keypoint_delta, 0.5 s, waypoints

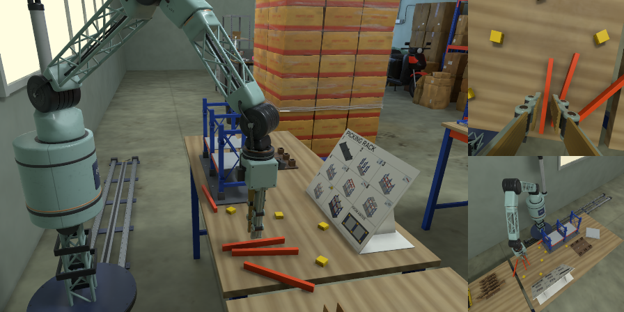R 70 591 901, -1 100 1, 22 1 -97, 24. Base. Camera 658, 0 37 93, 100 -1 0

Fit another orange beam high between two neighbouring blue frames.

R500535501500500499501499499 B500500500
